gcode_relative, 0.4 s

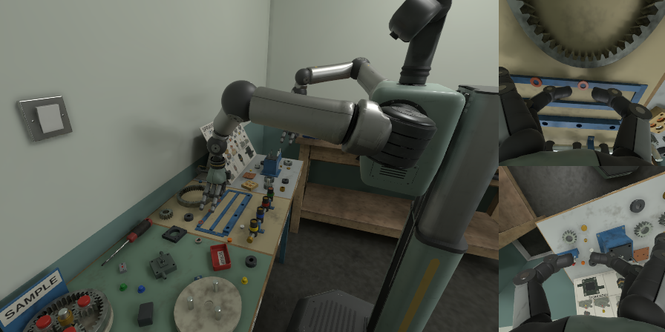R 471 -362 175, 0 -1 -100, 8 100 -1, 22, tips 0 -21 129, 23 102 129, 0 19 130, -23 102 129. L 617 118 21, 0 1 -100, 18 -98 -1, 27, tips 0 23 129, 23 -102 129, 0 -22 130, -23 -103 129. Base. Camera 120 790 553, 43 -80 -42, -88 -48 3

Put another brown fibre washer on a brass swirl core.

T1 G91 G1 X0.0 Y0.0 Z0.0 A0.0 B0.0 C0.0 S22.2
T2 G91 G1 X0.3 Y0.0 Z-7.5 A0.0 B0.0 C0.0 S27.1
